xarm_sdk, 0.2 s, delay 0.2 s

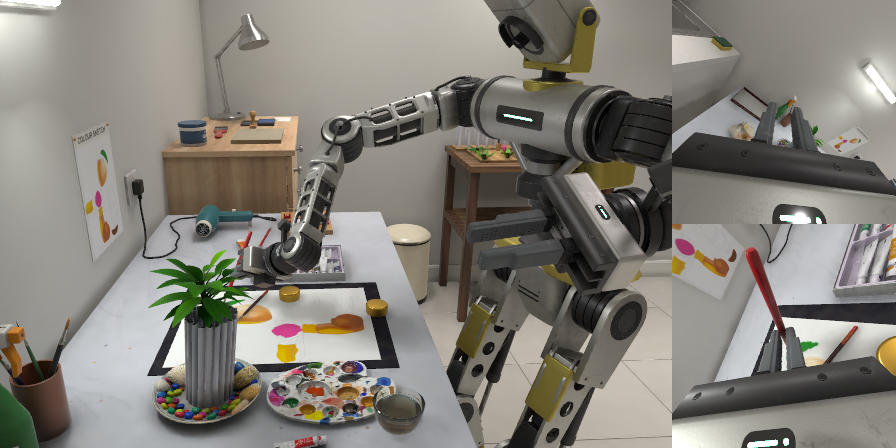R 578 -301 76, 44 -77 -46, -86 -21 -46, 8. L 497 396 386, 96 -28 -10, -20 -86 47, 22. Base. Camera 812 762 572, -38 -86 -34, -91 40 0
right.set_servo_cartesian([578.0, -300.7, 76.4, -134.9, -49.1, -113.3])
right.set_gripper_position(63)
left.set_servo_cartesian([496.9, 395.9, 386.3, 101.4, -61.1, 63.8])
left.set_gripper_position(169)
base.move(0.0, 0.0, 0.0)

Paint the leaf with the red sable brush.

right.set_servo_cartesian([562.0, -304.5, 76.3, -134.9, -49.1, -113.3])
right.set_gripper_position(2)
left.set_servo_cartesian([496.9, 396.0, 386.2, 101.4, -61.2, 63.8])
